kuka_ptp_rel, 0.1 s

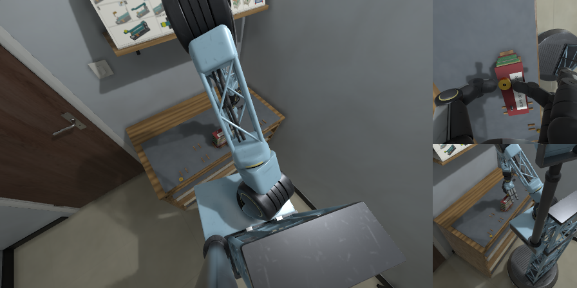R joints -23 38 -36 127 47 29 128, 563 -60 947, 0 0 -100, -100 -5 0, 29, tips 0 -27 158, 30 111 168, 0 25 159, -30 108 169. Torso joints 601. Base. Camera 4 184 1736, 48 -14 -86, -28 -96 0

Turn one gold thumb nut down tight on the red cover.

PTP_REL {A1 2.28, A2 -0.88, A3 2.75, A4 0.15, A5 -2.98, A6 -1.31, A7 -8.95}
GRIP(30.9)
SET_index({index_x 0.0, index_y 1.7, index_z -1.3})
SET_ring({ring_x 0.0, ring_y 3.5, ring_z -3.0})
